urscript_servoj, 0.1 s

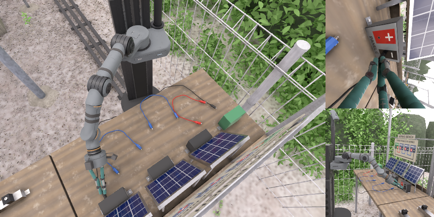R joints 47 -11 80 56 -63 -29 111, 802 -420 54, 83 -10 -55, 50 57 66, 10. Torso joints 803. Base. Camera 963 -212 1093, -43 20 -88, 35 94 4
servoj([0.8159, -0.1953, 1.3884, 0.9794, -1.1032, -0.5134, 1.9370])
rq_move(236)
set_torso([0.803])
set_base([0.000, 0.000, 0.0000])

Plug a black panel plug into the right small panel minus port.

servoj([0.8209, -0.1982, 1.3837, 0.9910, -1.0954, -0.5193, 1.9282])
rq_move(254)
